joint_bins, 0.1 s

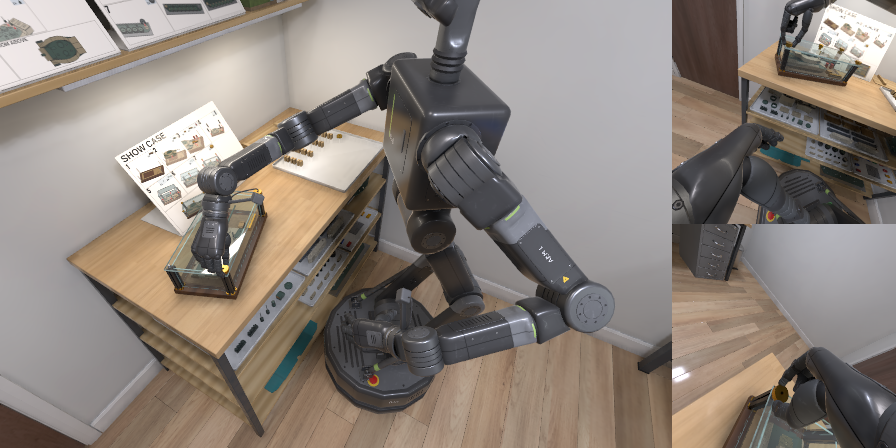R joints 63 2 -68 61 74 -58 -30, 514 130 127, 3 4 -100, 21 98 4, 10, tips 13 29 124, 17 64 125, 7 44 71, -10 42 63, -21 40 57. L joints -51 27 27 123 86 -63 -6, 153 259 54, -21 -73 -66, -97 9 21, 96, tips 15 12 123, 21 -106 124, 4 -106 125, -13 -107 122, -28 -104 102. Torso joints 395. Base. Camera 286 685 804, -8 -71 -70, -99 10 1

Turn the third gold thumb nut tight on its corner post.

128 128 128 128 128 128 128 0 125 113 131 125 142 132 128 128 128 128 128 128 128 128 128 128 128 128 128 128 128 128 255 128 128 128 128 128 128 128 128 128 128 128 128 128 128 128 128 128 128 128
